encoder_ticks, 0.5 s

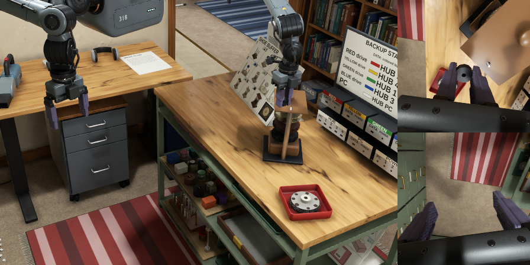R joints 16 110 -20 130 -75 12 125, 300 -463 394, 0 0 -100, 0 100 0, 94. L joints 96 27 -114 70 -72 12 113, 593 237 287, 0 0 -100, 36 93 0, 25. Torso joints 672. Base. Camera 1340 -1090 1099, -55 64 -54, 74 67 3
2229,3296,1818,3522,1192,2189,3470,94,3136,2360,756,2849,1232,2181,3333,25,672,0,0,2048

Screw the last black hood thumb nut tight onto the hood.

2233,3301,1822,3523,1189,2197,3470,94,3129,2396,786,2798,1198,2177,3825,0,668,0,0,2048
